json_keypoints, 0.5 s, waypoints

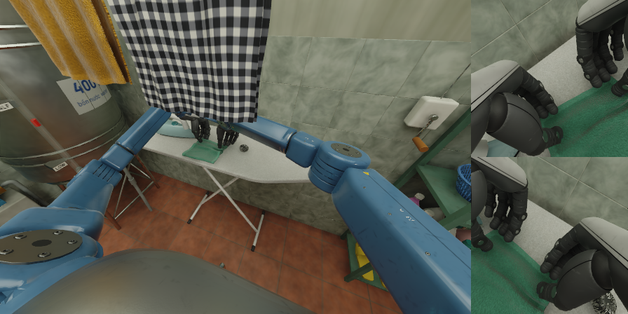R 797 391 915, -7 22 -97, 99 14 -4, 15, tips 21 48 176, 30 85 178, 6 84 178, -17 84 173, -40 87 155. L 810 518 913, -8 -17 -98, -98 22 5, 25, tips 21 -45 176, 30 -89 178, 6 -94 178, -18 -88 173, -39 -91 155. Camera 138 37 1459, 70 28 -66, 37 -93 0
{"right": {"points": [805.3, 364.0, 1031.9, 779.8, 388.0, 915.7, 814.7, 393.1, 914.5], "thumb": [21.2, 47.8, 176.4], "index": [30.0, 85.0, 177.8], "middle": [5.8, 83.8, 178.0], "ring": [-17.4, 84.1, 172.6], "little": [-39.6, 87.0, 155.0]}, "left": {"points": [820.1, 537.9, 1030.4, 788.1, 522.9, 913.6, 832.1, 513.1, 911.5], "thumb": [21.3, -44.7, 176.4], "index": [29.8, -88.7, 177.8], "middle": [6.0, -93.6, 178.0], "ring": [-17.7, -88.3, 172.5], "little": [-38.6, -91.3, 154.9]}}

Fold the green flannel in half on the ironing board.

{"right": {"points": [802.4, 364.1, 1020.5, 778.6, 388.2, 904.4, 809.6, 392.8, 903.2], "thumb": [21.3, 48.2, 177.3], "index": [30.0, 84.0, 177.8], "middle": [5.8, 82.5, 178.0], "ring": [-18.1, 84.3, 172.6], "little": [-38.6, 87.2, 155.0]}, "left": {"points": [818.6, 538.0, 1021.4, 788.5, 522.7, 904.4, 829.2, 513.7, 902.6], "thumb": [21.3, -45.2, 176.3], "index": [29.8, -88.2, 177.8], "middle": [6.0, -89.4, 178.1], "ring": [-17.7, -86.7, 172.5], "little": [-38.6, -89.2, 154.9]}}
